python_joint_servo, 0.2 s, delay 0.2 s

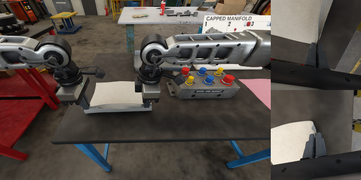R joints 96 25 -94 111 -85 86 -6, 368 -43 65, 0 0 -100, -100 -3 0, 4. L joints 107 52 -108 123 -83 81 -19, 360 186 64, 0 -1 -100, -100 -3 0, 3. Torso joints 388. Base. Head 0 45. Camera 121 0 383, 71 0 -71, 0 -100 0
right.servo_j([1.676, 0.431, -1.644, 1.934, -1.489, 1.509, -0.108])
right.gripper.move(0.004)
left.servo_j([1.873, 0.915, -1.878, 2.154, -1.449, 1.411, -0.336])
left.gripper.move(0.003)
torso.move(0.388)
base.move(0.000, 0.000, 0.000)
head.move(0.000, 0.783)

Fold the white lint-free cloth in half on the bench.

right.servo_j([1.696, 0.335, -1.612, 1.540, -1.451, 1.576, -0.403])
right.gripper.move(0.006)
left.servo_j([1.863, 0.764, -1.831, 1.759, -1.371, 1.474, -0.580])
left.gripper.move(0.005)
torso.move(0.387)
